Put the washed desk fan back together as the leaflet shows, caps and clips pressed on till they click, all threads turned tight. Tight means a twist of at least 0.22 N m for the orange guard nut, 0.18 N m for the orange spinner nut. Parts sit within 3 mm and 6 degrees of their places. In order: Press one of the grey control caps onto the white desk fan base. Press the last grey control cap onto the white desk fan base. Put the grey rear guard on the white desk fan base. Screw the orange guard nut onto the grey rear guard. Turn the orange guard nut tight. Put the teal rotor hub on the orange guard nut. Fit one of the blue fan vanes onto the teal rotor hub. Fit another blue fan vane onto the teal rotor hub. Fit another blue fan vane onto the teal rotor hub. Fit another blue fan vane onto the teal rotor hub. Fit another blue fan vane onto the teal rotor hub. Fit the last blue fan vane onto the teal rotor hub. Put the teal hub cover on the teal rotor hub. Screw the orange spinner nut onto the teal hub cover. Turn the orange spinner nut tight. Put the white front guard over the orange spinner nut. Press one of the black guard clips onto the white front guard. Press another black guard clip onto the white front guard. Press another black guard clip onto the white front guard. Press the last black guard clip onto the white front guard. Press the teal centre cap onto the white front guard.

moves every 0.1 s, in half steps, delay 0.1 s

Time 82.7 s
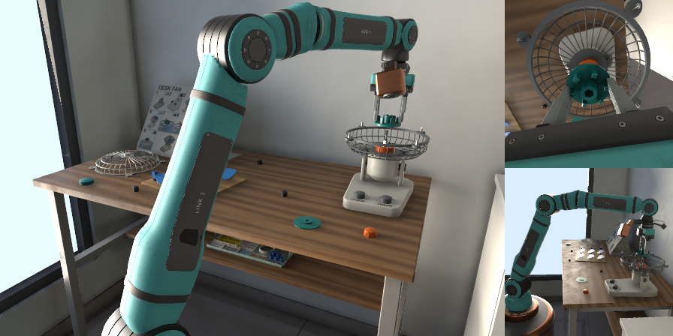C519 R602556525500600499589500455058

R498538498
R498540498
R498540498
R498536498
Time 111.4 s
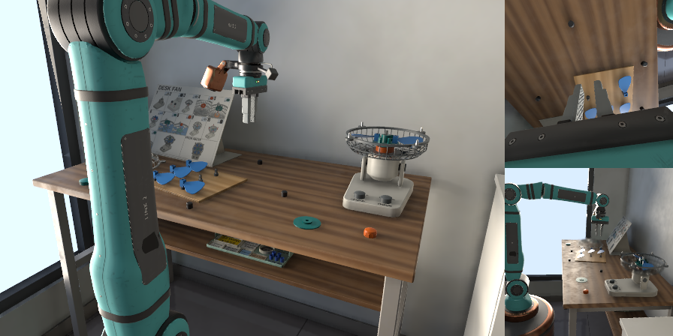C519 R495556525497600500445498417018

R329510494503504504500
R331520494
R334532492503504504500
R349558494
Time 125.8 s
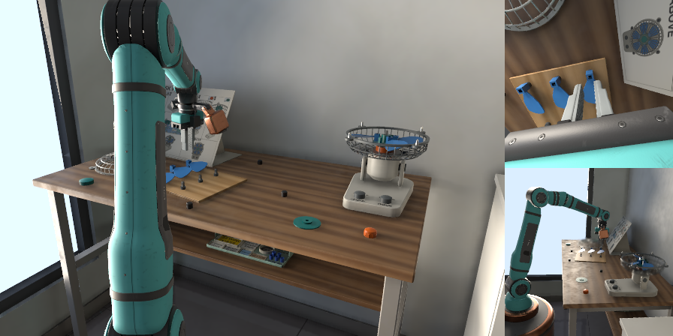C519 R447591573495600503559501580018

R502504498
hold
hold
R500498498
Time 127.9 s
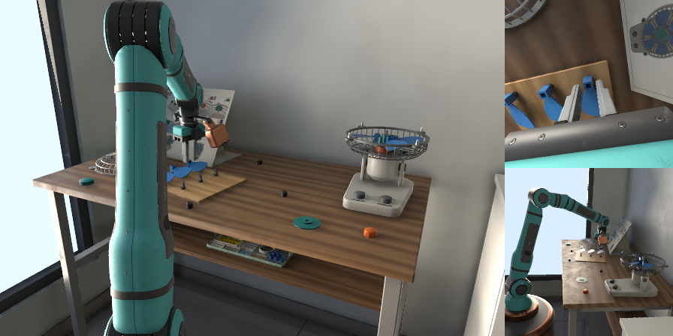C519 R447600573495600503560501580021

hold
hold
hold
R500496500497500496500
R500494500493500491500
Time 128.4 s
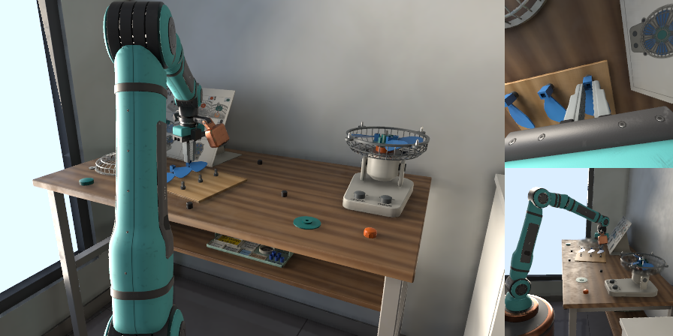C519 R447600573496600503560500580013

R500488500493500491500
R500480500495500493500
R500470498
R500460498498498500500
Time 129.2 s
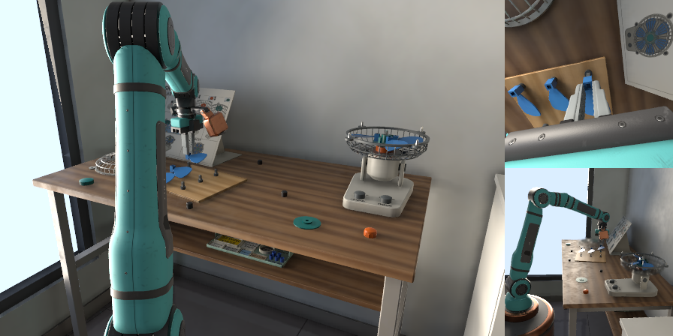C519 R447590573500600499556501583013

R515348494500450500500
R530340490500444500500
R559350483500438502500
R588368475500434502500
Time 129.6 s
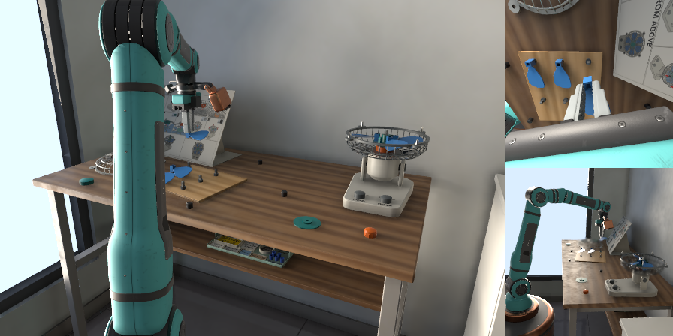C519 R450567573501600499532501595013

R620398465500434502500
R640428460502438500500
R655456456500442500500
R661476455500444498500
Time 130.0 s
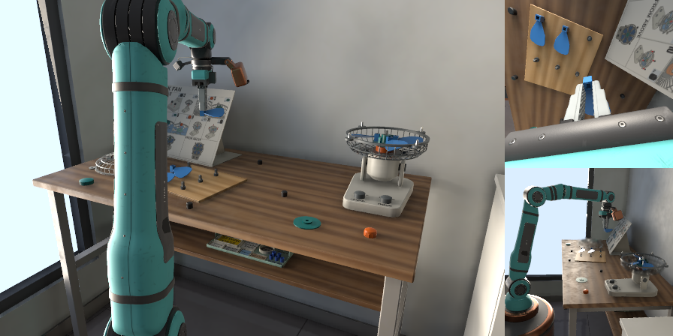C519 R468552568499600500497500600013

R664486453500446498500
R664490453500448498500
R664492453500448498500
R664492453500448498500
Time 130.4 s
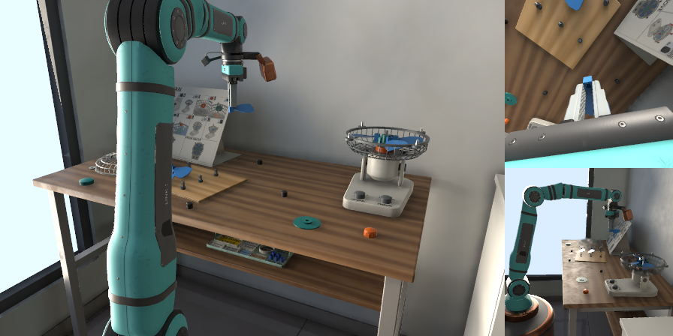C519 R493549561500600499468500595013

R663492455500448500500
R663492455500448500500
R665492455500450500500
R665492453500450498500
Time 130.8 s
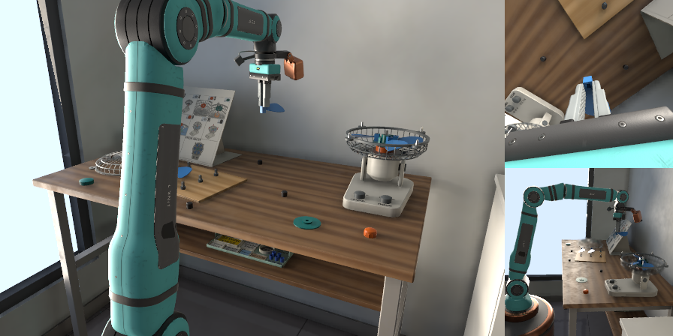C519 R519549554499600499442500582013

R664492453500448498500
R662492453500448498500
R662490453500448498500
R662490453500448498500
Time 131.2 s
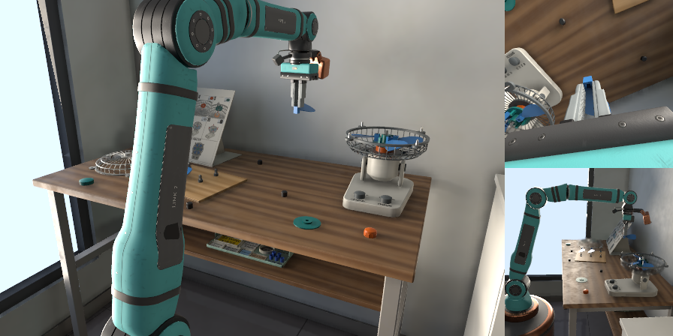C519 R545548547500600500422500562013

R663492455500448498500
R663492455500448498500
R661494455500448500500
R662494453500448500500
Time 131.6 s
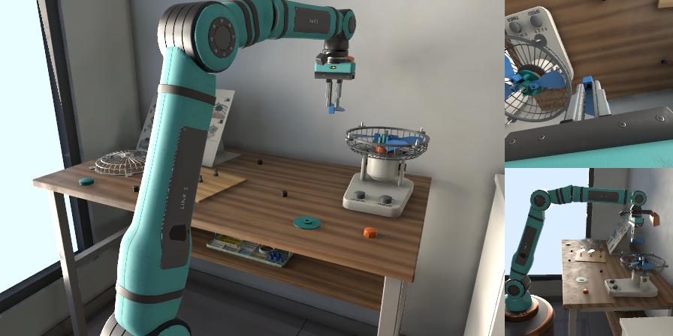C519 R571547540500600500407500538013

R657498454498448500500
R649508457498448498500
R609526468498456498500
R565540478500466498500
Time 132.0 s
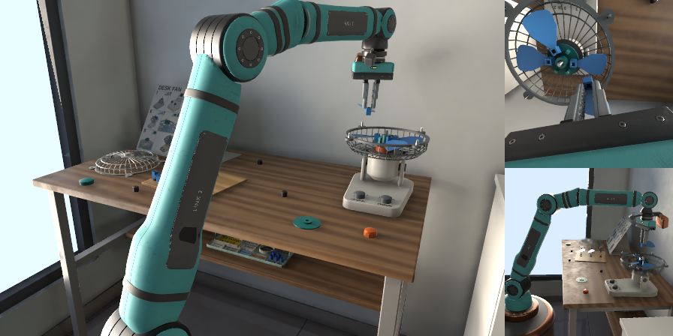C519 R596547534500600500401500510013

R528534488
R509518495500490500500
R503506496500496500500
hold
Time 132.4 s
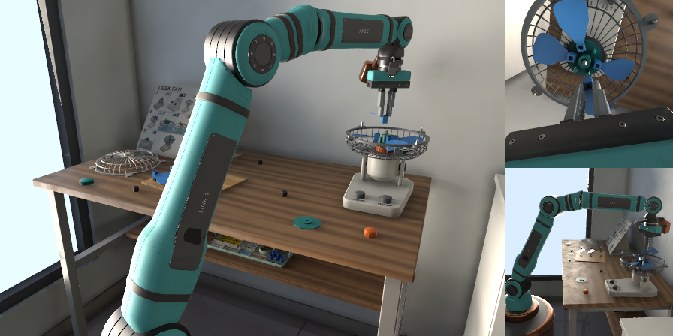C519 R602552532500600500400500498013

R498498498
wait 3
R496496499
hold
hold
R496496499
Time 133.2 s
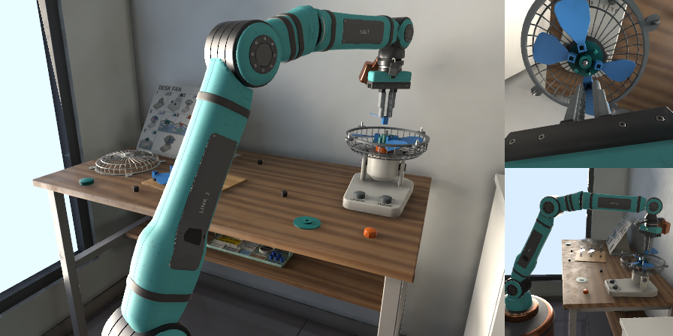C519 R602553532500600499400500498013

hold
hold
R498514498
R498532498500500498500
R498544498
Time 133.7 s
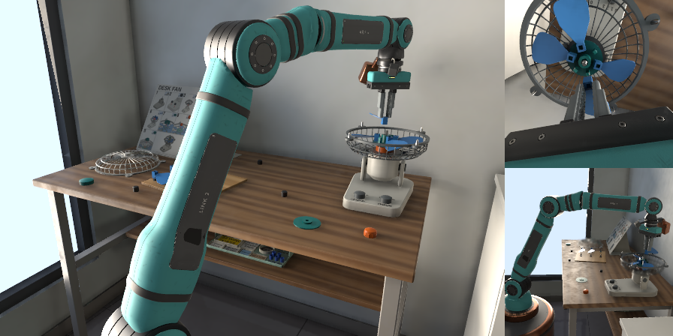C519 R602555532500600499400500498013

R498544500
R498536500
R498530498
R498526498
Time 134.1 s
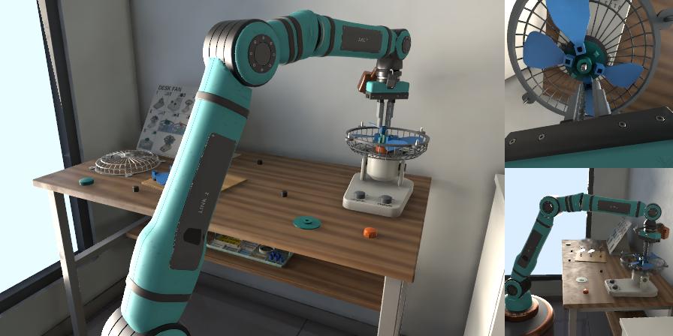C519 R602561532501600499400501498013

R498524498
R498516498
hold
hold
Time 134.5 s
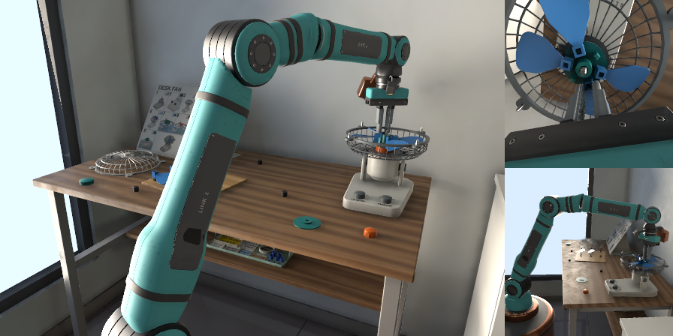C519 R602565532501600499400501498013

hold
R498498498500500500510
R498498498500500500505
hold
hold
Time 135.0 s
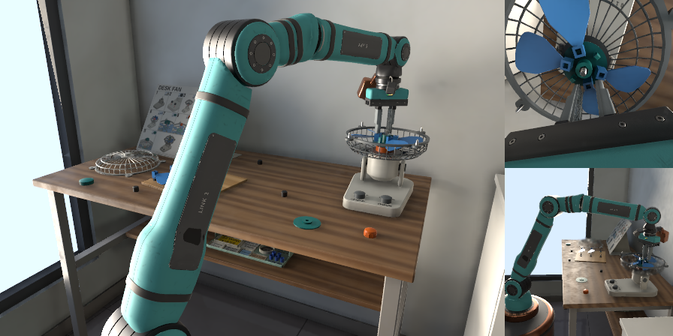C519 R602565532501600499400501498018

R498492500
R498472500
R492450499500504500500
R469428502500518500500
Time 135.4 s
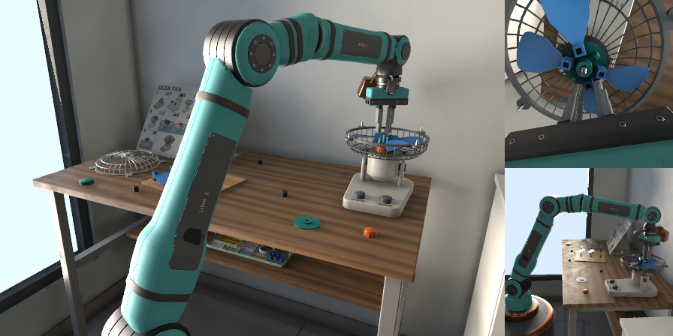C519 R602562532501600499400501498018

R436420508498534500500
R395432515498548500500
R358454520498554500500
R338480523498556500500
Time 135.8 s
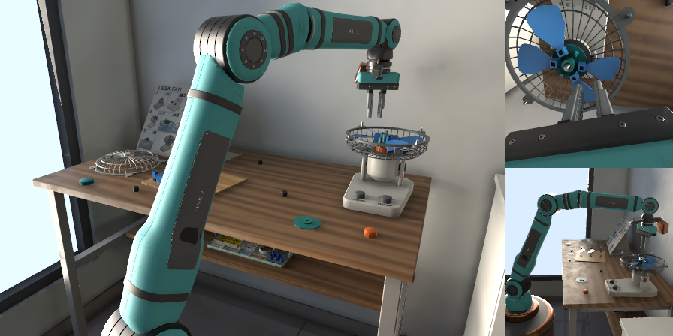C519 R589552534501600498402501520018

R325494524500556500500
R323502523500556500500
R323504523500554502500
R323506523500554502500
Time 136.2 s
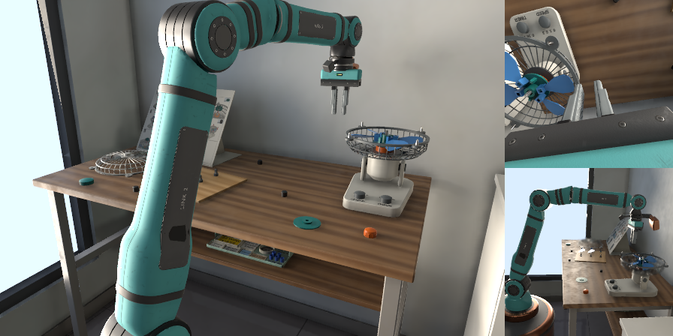C519 R562552538500600498413501549018

R323506525500554502500
R321506525500554502500
R321506525500554502500
R321506525500554502500
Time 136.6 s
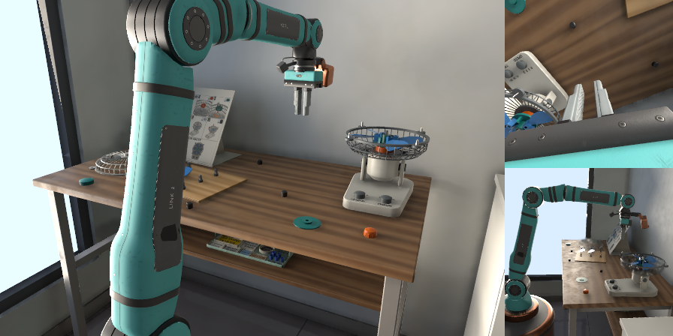C519 R534553543499600497431501572018

R323506525500554502500
R323506525500554502500
R323506525500554502500
R323506525500554502500
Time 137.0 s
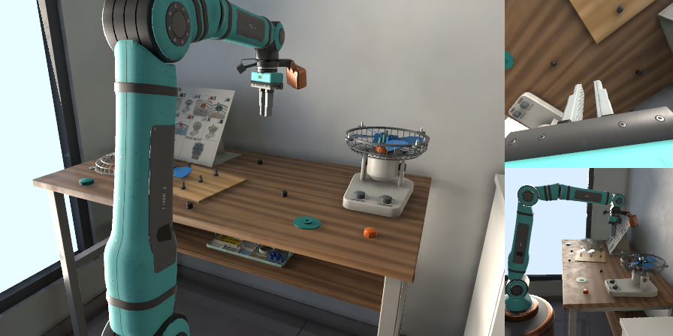C519 R507555547498600497455501589018

R323506525502554502500
R323506525502554502500
R323508525501554504500
R323508525499554504500
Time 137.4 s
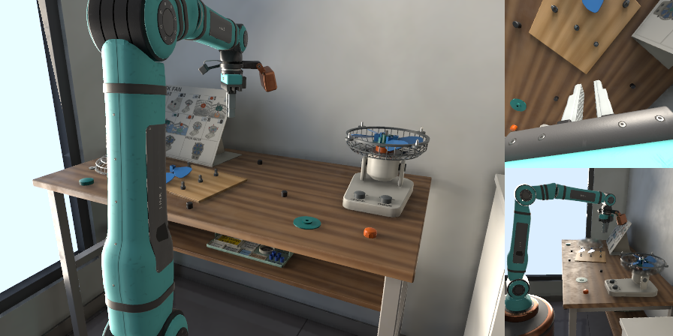C519 R479556551497600499483501599018

R323510527499556504500
R325520528502558502500
R331536526502562502500
R352568521502564502500
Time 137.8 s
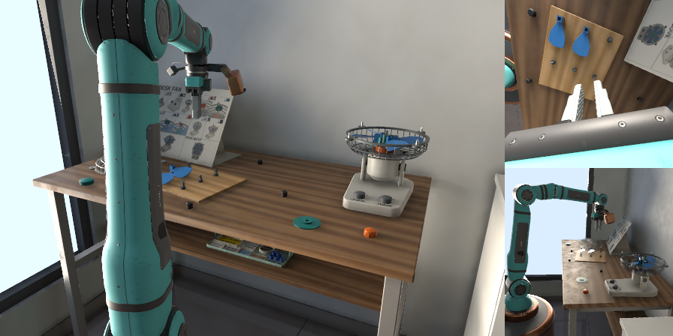C519 R452559555496600500514500599018

R379602518501566504500
R420632512501564504500
R457648506501558504500
R484634502502546502500
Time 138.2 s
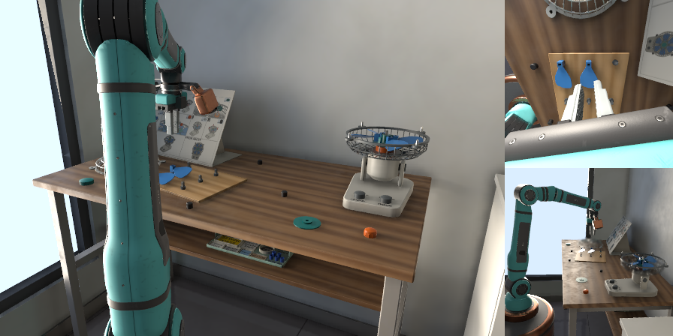C519 R436577558495600502547500588018

R496608499500532502500
R500566498500518500500
R502534498
hold
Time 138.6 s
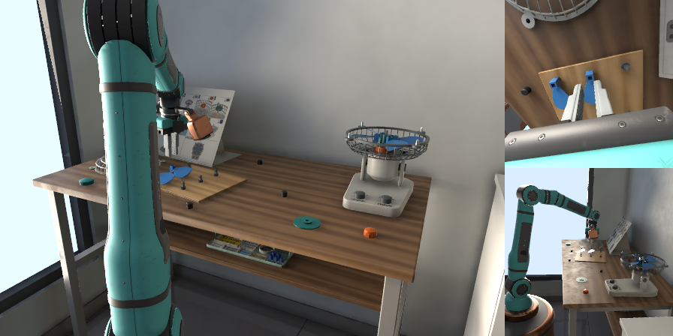C519 R435591558495600503559500580018

hold
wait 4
R504498499
hold
hold
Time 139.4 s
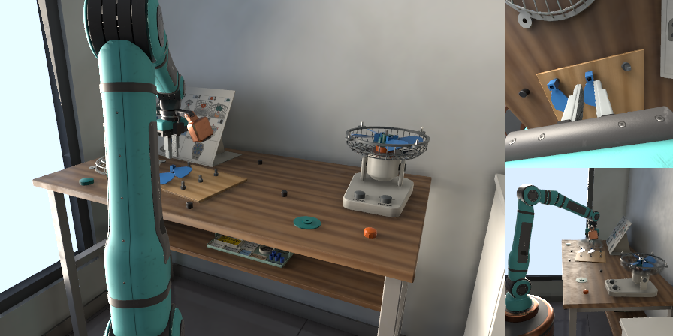C519 R436592558495600503559500580018

hold
hold
R502516498500500500506
R502534498
R502546498
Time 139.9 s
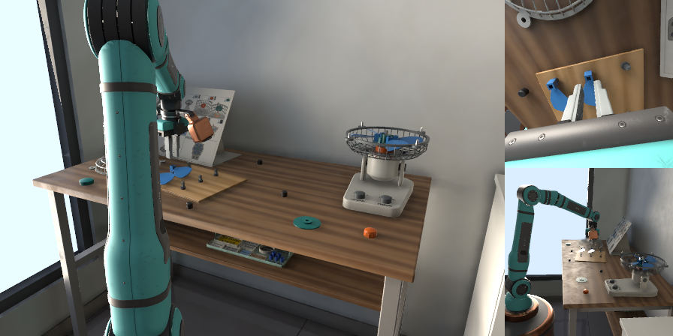C519 R436593558495600503559500580024

R502544500
R500530498
hold
hold
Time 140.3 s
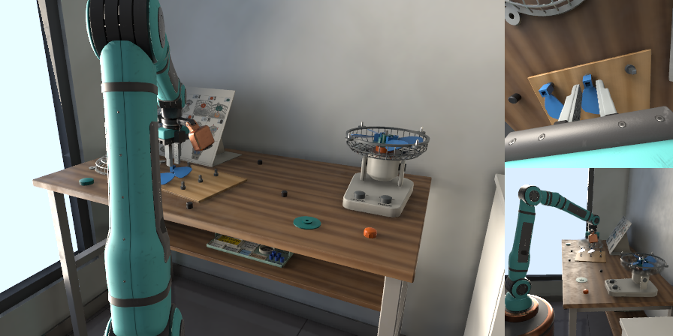C519 R436600558495600503559500580024

hold
hold
R500498498500500500476
hold
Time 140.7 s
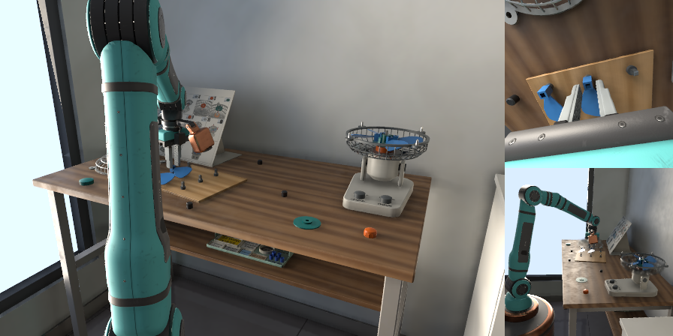C519 R436600558495600503559500580014

hold
hold
R502498498498500498500
R500496500495500493500
R500490500493500491500
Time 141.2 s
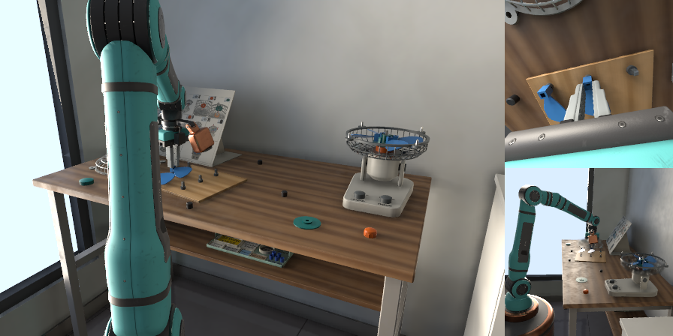C519 R436600558496600502559500580013

R500484500493500491500
R500474498
R500466498
R500452498500498500500
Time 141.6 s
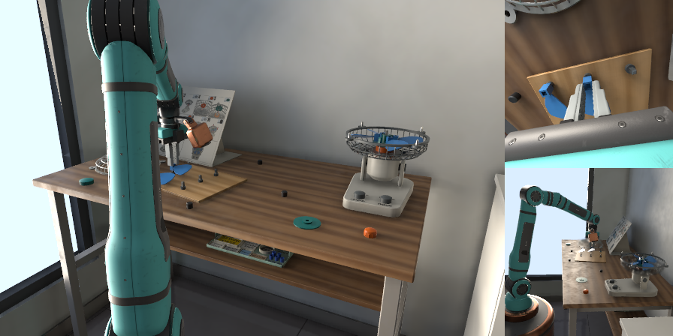C519 R436597558500600499559500580013

R500438498500494500500
R500414498500490500500
R502382498500484500500
R508356497500478500500
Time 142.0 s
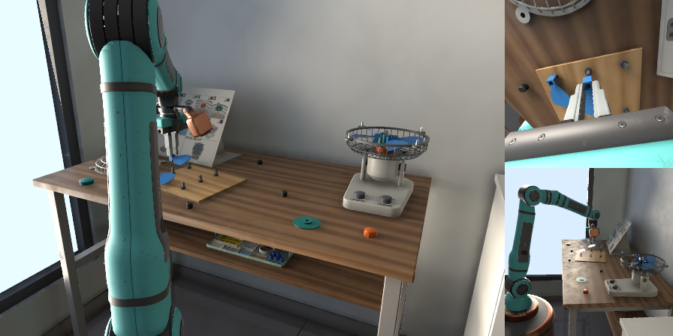C519 R436583558501600499555500584013

R523340495502474502500
R546344490500470502500
R576358486500468500500
R610384480500466500500
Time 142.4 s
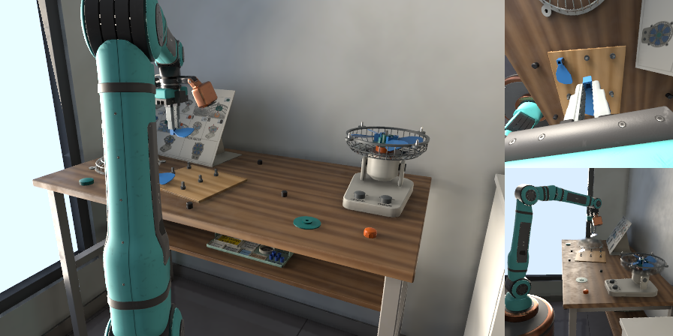C519 R442562558500600499542501591013

R637414473500468500500
R655444470500470500500
R663468469500472500500
R667482469500472498500
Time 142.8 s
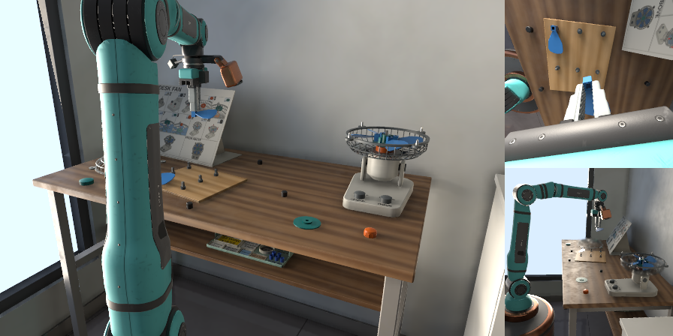C519 R464551554499600499526501597013

R670490468500474498500
R670492468500474498500
R670492468500474498500
R670494468500474498500
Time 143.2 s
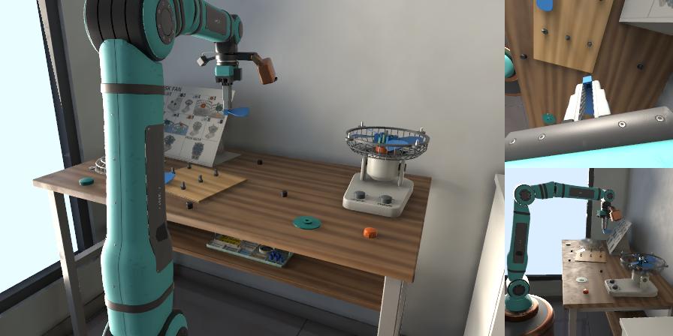C519 R490549549499600499512501599013

R670494468500474498500
R672494468500476498500
R672494468500476498500
R672494468500474498500
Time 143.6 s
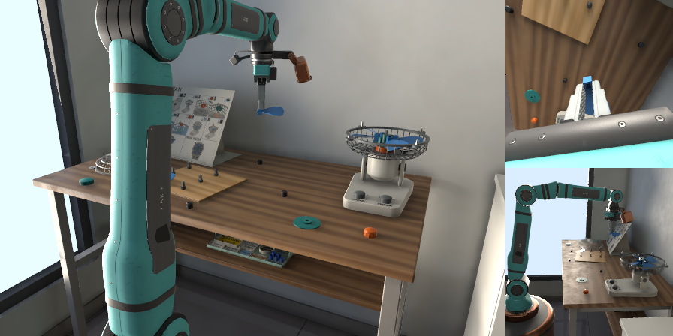C519 R517548544500600500498500600013

R670494468500474498500
R669494470500474498500
R669494470500474498500
R669494470500474498500
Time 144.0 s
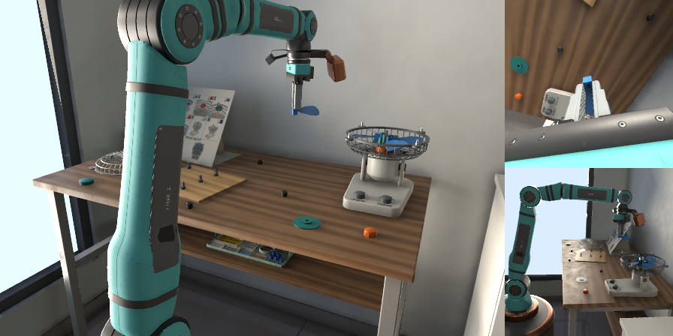C519 R544547540500600500483500599013

R670494468500474498500
R668494467500474498500
R668494467500474498500
R667494469500474498500
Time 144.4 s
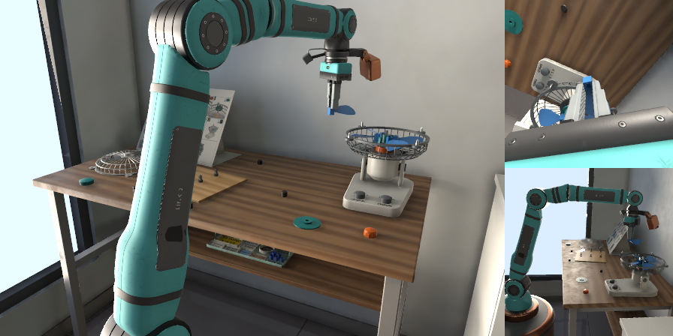C519 R570546535500600500469500595013

R667494469500474500500
R665498469500474500500
R663504469500474500500
R637518473500476498500
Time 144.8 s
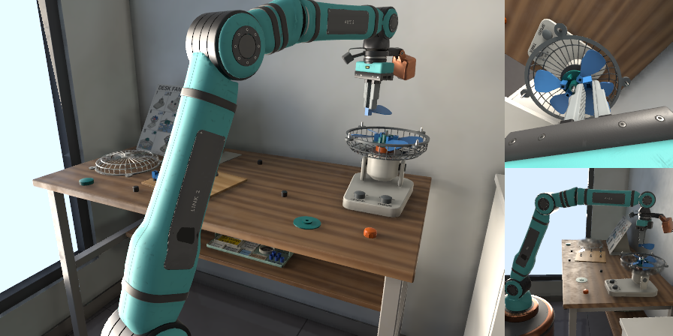C519 R597546531499600500456500590013

R591534480500482498500
R548538488500488498500
R517528494
hold
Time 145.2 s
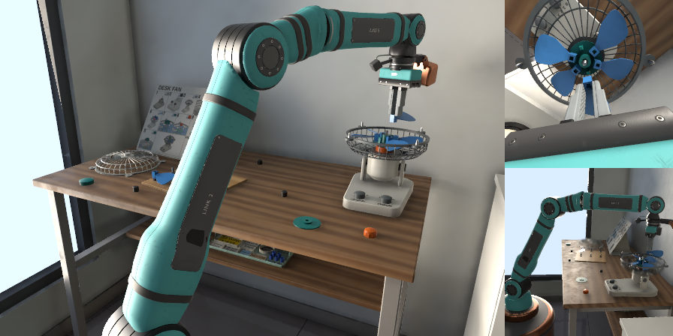C519 R609552528500600500449500586013

hold
hold
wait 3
R494496499
hold
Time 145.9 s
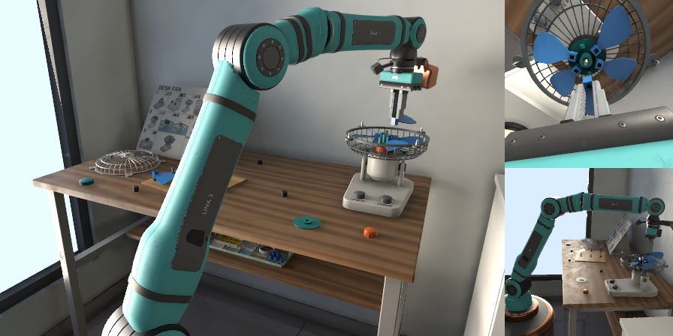C519 R609553528500600500448500586013

hold
hold
hold
R498514500502498500500
R498532500504496503500
